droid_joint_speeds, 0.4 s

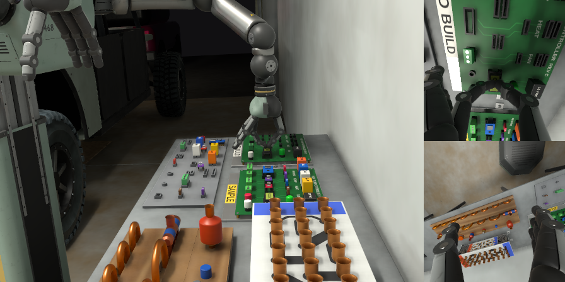R joints 160 58 -143 124 -84 32 51, 401 -360 375, 0 0 -100, 0 100 0, 126, tips 0 -75 145, 23 74 147, 0 74 147, -23 74 147. L joints 89 41 -117 83 -63 3 -32, 563 303 53, 0 -1 -100, 96 28 0, 0, tips 0 9 144, 23 -91 138, 0 -4 144, -23 -92 138. Torso joints 760. Base. Camera 928 -999 448, -37 89 -27, 93 37 -6

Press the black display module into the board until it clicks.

[0.00, 0.00, 0.00, -0.01, 0.00, 0.00, 0.00, 0.00, 0.000, 0.000, 0.000, 0.000, 0.000, 0.000, 0.000, 0.000, 0.000, 0.000, 0.000, 0.000, -0.01, -0.01, 0.00, -0.01, 0.01, 0.00, 0.00, 1.00, 0.000, -0.039, -0.024, 0.000, 0.019, 0.010, 0.000, 0.054, -0.041, 0.000, 0.013, 0.011, -0.001, 0.000, 0.000, 0.000]
